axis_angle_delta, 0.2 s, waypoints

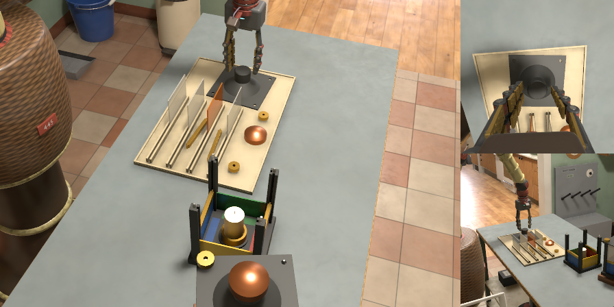R 510 413 86, 0 0 -100, 99 15 0, 58. Base. Camera 977 -569 881, -31 62 -72, 88 47 2

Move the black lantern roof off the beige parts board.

position: 0.0 0.0 -1.6; rotation: -0.22 -0.95 0.23 0.3
base: 0.1 0.0 0.0
